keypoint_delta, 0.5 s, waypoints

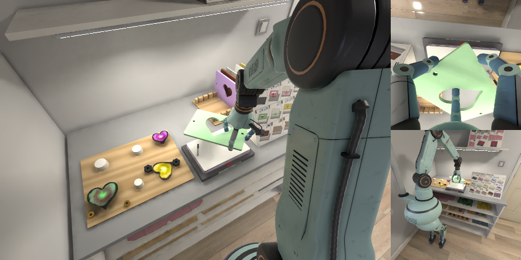R 158 541 474, -1 100 1, -100 -1 -5, 83, tips 0 -44 146, 45 26 147, -46 26 147. Base. Head -27 46. Camera 1561, 0 72 69, 100 0 0

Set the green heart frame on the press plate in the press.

R529499545469498545528500457t500528492i462481489m538478488 E500501
